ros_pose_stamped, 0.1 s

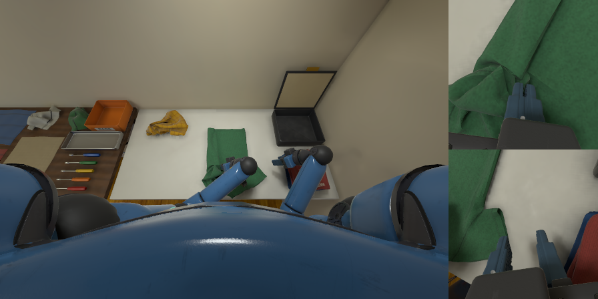R 383 -267 106, 27 36 -89, 52 -84 -18, 33. L 374 4 41, 29 44 -85, 41 -86 -31, 3. Base. Head 0 63. Camera 94 0 796, 45 0 -89, 0 -100 0
right_pose: {position: {x: 0.3830, y: -0.2666, z: 0.1058}, orientation: {x: -0.941, y: -0.247, z: -0.183, w: 0.143}}
right_gripper: {position: 0.0335}
left_pose: {position: {x: 0.3739, y: 0.0043, z: 0.0414}, orientation: {x: -0.945, y: -0.177, z: -0.192, w: 0.198}}
left_gripper: {position: 0.0029}
base: {forward: 0.0000, left: 0.0000, turn_left: 0.000}
head: {pan: 0.003, tilt: 1.098}

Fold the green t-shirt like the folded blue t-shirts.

right_pose: {position: {x: 0.3776, y: -0.2695, z: 0.1053}, orientation: {x: -0.940, y: -0.254, z: -0.177, w: 0.141}}
left_pose: {position: {x: 0.3741, y: 0.0026, z: 0.0379}, orientation: {x: -0.944, y: -0.178, z: -0.187, w: 0.208}}
left_gripper: {position: 0.0000}
